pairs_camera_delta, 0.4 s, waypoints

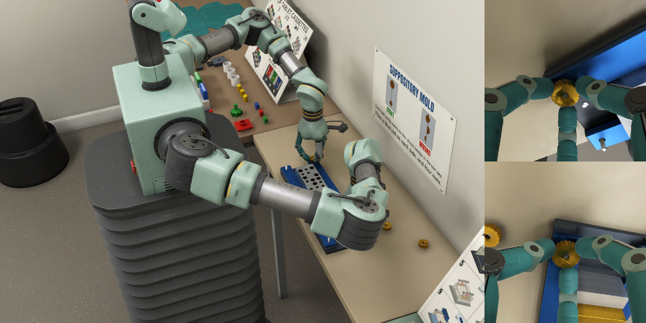R 316 172 1551, 10 78 61, -99 5 10, 23, tips 0 -19 146, 17 9 147, -16 13 147. L 222 -15 1809, 9 78 61, 27 57 -77, 23, tips 0 19 147, 16 -11 146, -18 -8 147. Base. Camera 1164, -10 -79 -61

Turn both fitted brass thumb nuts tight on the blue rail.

R: position x=+0 y=+1 z=+1 rotation rx=+0.0 ry=+1.0 rz=+0.8 grip=+5 thumb thumb_x=+0 thumb_y=-3 thumb_z=+1 index index_x=+1 index_y=+3 index_z=+0 middle middle_x=-3 middle_y=-2 middle_z=-1 | L: position x=+0 y=-4 z=-3 rotation rx=-4.3 ry=-31.9 rz=-25.0 grip=+6 thumb thumb_x=+0 thumb_y=+4 thumb_z=+0 index index_x=+3 index_y=+0 index_z=+0 middle middle_x=-1 middle_y=-4 middle_z=-1 | base forward=+0 left=+0 turn_left=+0.0
